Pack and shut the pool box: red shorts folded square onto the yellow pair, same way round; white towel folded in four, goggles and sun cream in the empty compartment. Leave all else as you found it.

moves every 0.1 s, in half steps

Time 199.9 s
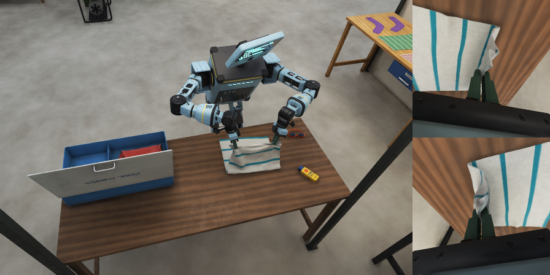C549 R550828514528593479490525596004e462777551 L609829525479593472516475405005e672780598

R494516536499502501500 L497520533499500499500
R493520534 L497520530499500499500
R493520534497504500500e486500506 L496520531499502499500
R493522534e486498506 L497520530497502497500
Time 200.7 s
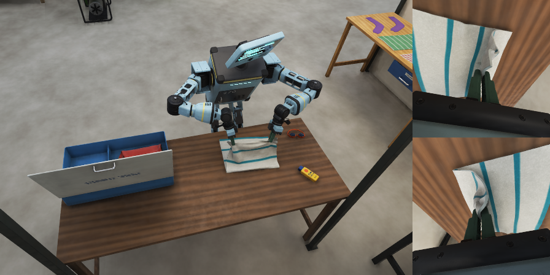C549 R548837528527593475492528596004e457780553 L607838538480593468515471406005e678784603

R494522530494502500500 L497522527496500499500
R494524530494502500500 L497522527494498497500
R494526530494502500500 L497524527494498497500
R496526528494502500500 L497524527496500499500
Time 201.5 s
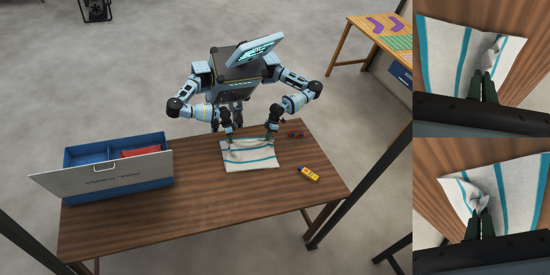C549 R546848540526591468493535593004e455785554 L606849549482591461515464408005e681788608

R496526528494502500500 L497524527494498497500
R496526528492502500500e506512497 L495524526494500497500
R497526527492502500500 L497524524491500498500
R497524527492500500500 L500522524491498498500
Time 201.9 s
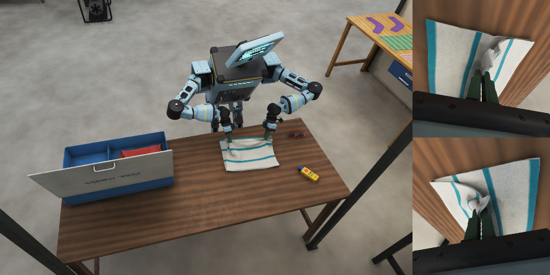C549 R545854546526589462494540591004e456789553 L605854554484589457515459410005e682792610

R496526528492500500500 L498524526491498498500
R495526526489502500500 L497522524490498496500
R495524526490502502500 L498522523491500498500
R498514517494502500500 L499514513
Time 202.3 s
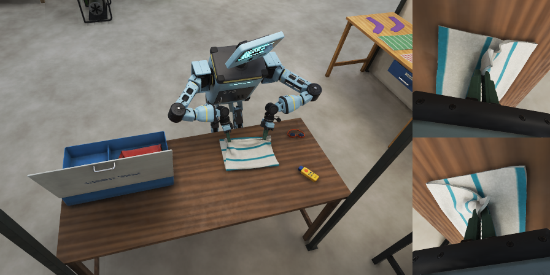C549 R545859552526586456494547588004e459794553 L604859559485586452516454413005e683797612

L500504506499500499500
L500500500
hold
hold
hold
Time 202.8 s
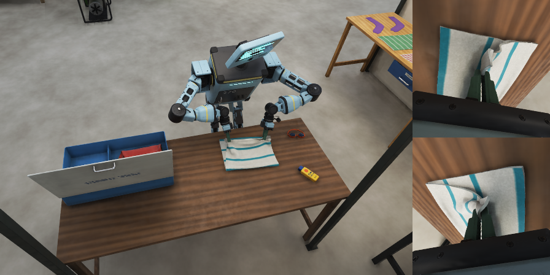C549 R545859552526586456495547588004e459795553 L604859559486586452516454413005e683797612

R497504503499500501500 L500504506499500499500
R495510509497500503500 L499508510497498497500
R496512513497502503500 L499512513496498496500
R496512513496502502500 L499512513
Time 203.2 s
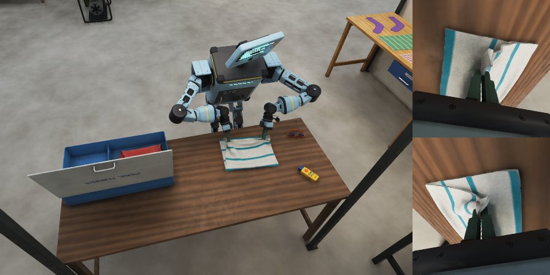C549 R544861554524586454494548587004e460797552 L604861562488586450515452414005e683799612

R495512512496502502500 L499510513497498497500
R495510512497502503500 L498510511497498494500e495506493
R495510512496502504500 L498512511e494504492
R495512512 L500512511496498496500
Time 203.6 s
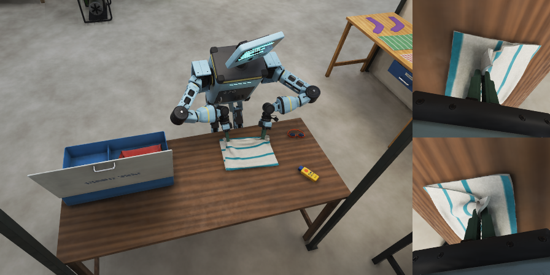C549 R543864557522585452494550586004e462800552 L603863564490585449515450415005e682801611

R495512512496502504500 L500512511496498496500
R496510510494502503500 L499510513497498494500
R498512511494502503500 L499512513497498494500
R496512510e514506497 L500512511
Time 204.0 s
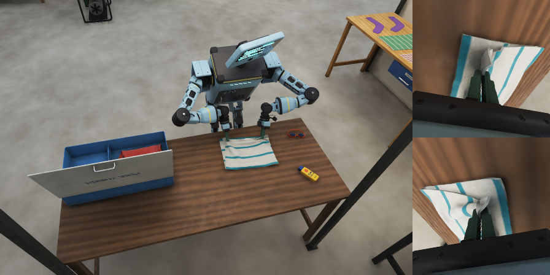C549 R543866559520584449494553585004e465803551 L603866567493584446514448416005e681803610

R497508506
R499502501499500501500 L501500501499500499500
hold
hold
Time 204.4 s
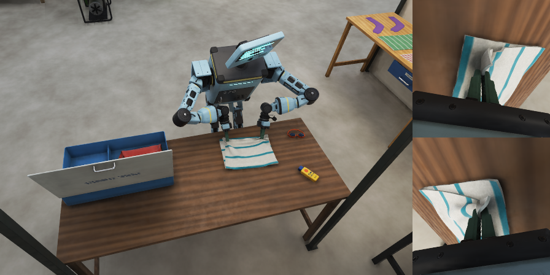C549 R543867560520584449494553584004e466803551 L603866567493584446514447416005e681804610

R497498500500500500518 L503500500500500500517
hold
R500500500
hold
hold
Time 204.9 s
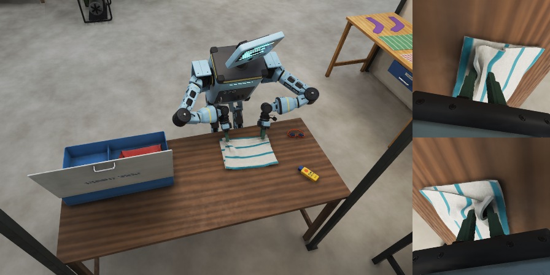C549 R542867560520584449494553584022e466803551 L603866567493584446514447416022e681804611

hold
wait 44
R500500500501500501500 L499500501
R497502506506500503500 L502502507506500500500
R495502512511500502500 L502504513513500498500
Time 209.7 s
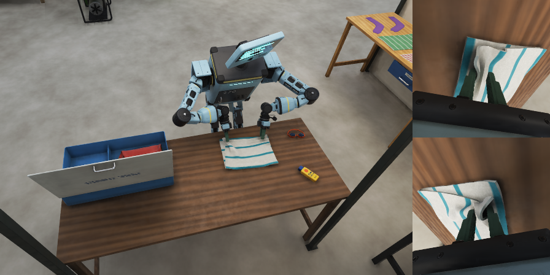C549 R542867560519585451493551586022e466803551 L603867568493585448514450415022e681804611

R494502516516500504500 L502504515514500499500
R494504516516500504500 L501504517516500501500
R494504516514500505500 L504504520516500501500
R492504517514500505500 L504502520514500499500
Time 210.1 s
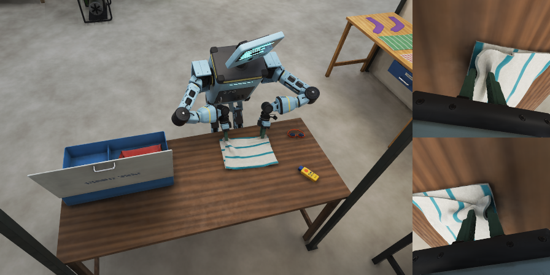C549 R541868564516591461491540591022e464802551 L604867572493591458514459410022e681802610

R492504520513500504500 L504502520514500499500
R492502520514498502500 L501504520516500501500
R492502520516498504500 L502504521516500501500
R492502517513500504500 L504502520514502499500
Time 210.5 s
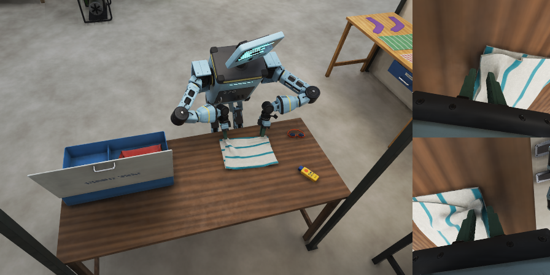C549 R539868568514595471490530595022e463801552 L604868576493595469514470406022e682801611

R495502512509500502500 L502500513508502500500
hold
hold
hold
R500480500504500501500 L500488500504500498500e501482493
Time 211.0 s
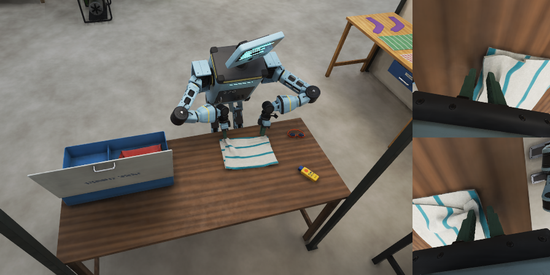C549 R539868569514596474490528596022e462801552 L604868577493595471513472405022e682801611

R500458500509500502500 L500474500508500500500
R500450500511500502500 L501466499508500500500
R500454500512500505500e497458494 L501468499508500500500
R501456499510500504500 L500468500508500500500
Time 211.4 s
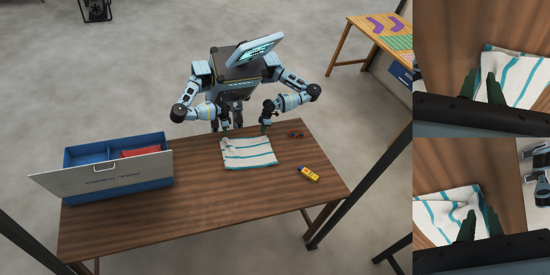C549 R538859569511598481489520597022e461793551 L605862577493597477513478403022e682795609

R501460496507500504503 L500468500508500500503
R502464491506500503500 L499468499507500498500
R504464490 L499468499507500498504
R505464488503500503500 L499470499506500500500
